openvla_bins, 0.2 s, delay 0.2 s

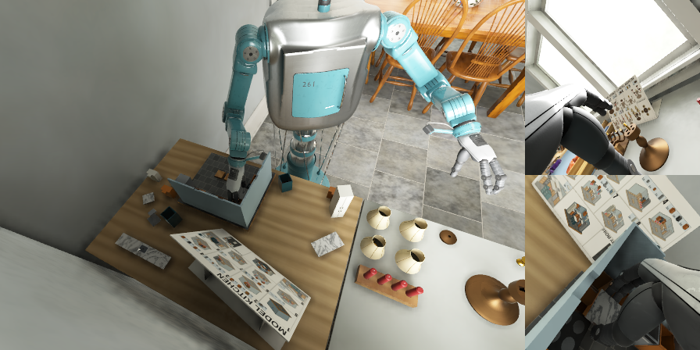R -88 71 923, 9 50 86, -40 81 -43, 44, tips 15 14 124, 24 73 126, 7 73 125. L 612 18 688, 15 90 41, -13 -39 91, 96, tips 15 12 123, 21 -106 124, 4 -106 125. Base. Camera 917, -6 -56 -82

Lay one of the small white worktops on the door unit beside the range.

137 135 124 128 128 128 78 128 128 128 128 128 128 128 128 128 128 128 128 128 128 128 255 128 128 128 128 128 128 128 128 128 128 128 128
